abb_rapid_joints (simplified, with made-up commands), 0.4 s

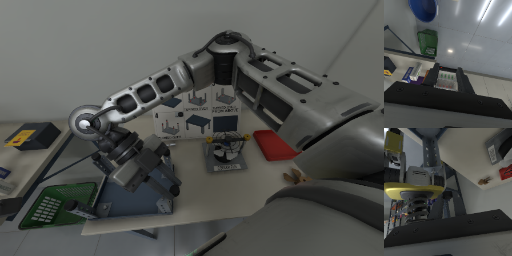R joints 96 6 -104 101 -49 102 56, 230 -40 189, -56 -43 -71, 60 -80 0, 23. L joints 109 75 -114 139 70 -99 131, 322 341 173, 16 39 -91, -93 37 0, 42. Torso joints 485. Base. Head -26 46. Camera 113 -35 500, 63 -30 -72, -44 -90 0
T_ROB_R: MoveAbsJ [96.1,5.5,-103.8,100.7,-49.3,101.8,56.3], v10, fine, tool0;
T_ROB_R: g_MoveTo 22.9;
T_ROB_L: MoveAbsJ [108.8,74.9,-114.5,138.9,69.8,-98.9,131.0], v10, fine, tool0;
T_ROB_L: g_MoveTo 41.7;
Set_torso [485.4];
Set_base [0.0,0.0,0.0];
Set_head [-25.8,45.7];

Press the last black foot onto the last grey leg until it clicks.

T_ROB_R: MoveAbsJ [95.5,-1.1,-104.3,91.5,-49.1,103.5,53.3], v100, fine, tool0;
T_ROB_R: g_MoveTo 12.9;
T_ROB_L: MoveAbsJ [109.1,75.0,-114.2,138.9,70.2,-99.1,130.8], v10, fine, tool0;
Set_torso [483.8];
Set_head [-25.9,45.6];
